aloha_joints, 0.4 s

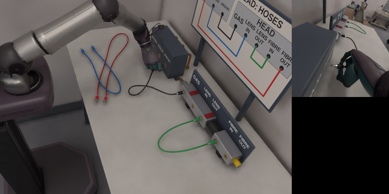R joints -5 67 31 70 104 -75 -18, 664 95 44, 35 -2 -94, -8 -100 0, 3, tips 15 34 106, 19 59 109, 7 46 62, -10 43 56, -22 42 51. Torso joints 745. Base. Camera 190 -749 874, 31 60 -74, 93 -36 9
[-0.085, 1.162, 0.533, 1.230, 1.820, -1.300, -0.311, 0.03, 0.015, 0.034, 0.106, 0.019, 0.059, 0.109, 0.007, 0.046, 0.062, -0.010, 0.043, 0.056, -0.022, 0.042, 0.051, 0.745, 0.000, 0.000, 0.000]

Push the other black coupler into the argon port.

[-0.099, 1.184, 0.530, 1.175, 1.850, -1.346, -0.276, 0.00, 0.018, 0.042, 0.102, 0.020, 0.048, 0.104, 0.007, 0.045, 0.062, -0.010, 0.043, 0.056, -0.022, 0.042, 0.051, 0.745, 0.000, 0.000, 0.000]
